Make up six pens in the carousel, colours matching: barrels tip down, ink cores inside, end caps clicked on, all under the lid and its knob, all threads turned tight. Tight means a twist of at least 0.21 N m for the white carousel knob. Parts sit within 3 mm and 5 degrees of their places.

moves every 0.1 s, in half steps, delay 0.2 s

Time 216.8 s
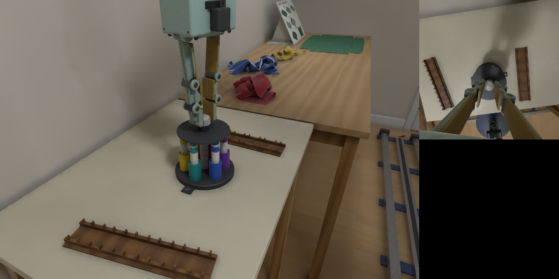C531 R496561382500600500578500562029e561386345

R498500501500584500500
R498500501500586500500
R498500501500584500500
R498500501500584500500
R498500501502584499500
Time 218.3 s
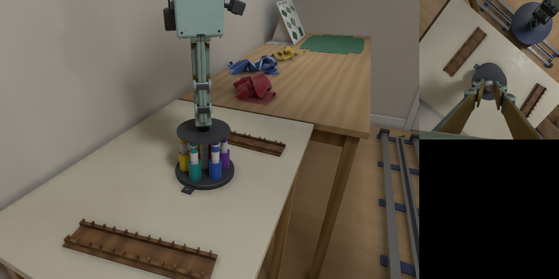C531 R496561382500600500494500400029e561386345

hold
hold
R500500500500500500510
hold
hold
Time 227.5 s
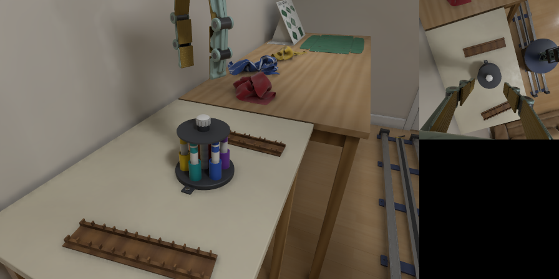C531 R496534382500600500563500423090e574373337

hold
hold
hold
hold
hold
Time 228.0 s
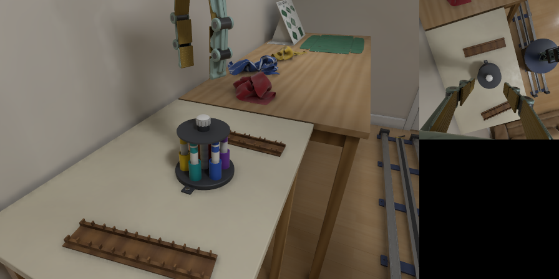C531 R496534382500600500563500423090e574373337

done
